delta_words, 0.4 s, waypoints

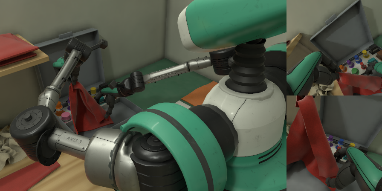R -173 728 952, -38 90 -22, -66 -10 75, 57, tips 15 10 124, 24 83 125, 6 83 125, -10 40 66, -21 39 59. L -261 552 906, -5 99 13, 66 13 -74, 0, tips 15 -38 125, 23 -50 126, 6 -49 126, -10 -42 56, -22 -42 51. Base. Camera 789, 0 56 83, 100 0 0

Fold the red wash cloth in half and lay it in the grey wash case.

R left 1 down 3 close 13t500507500i500494500m500494500r500500500l500500499 L right 0t504464482i495517491m498517489r500500500l501501501 B500500500
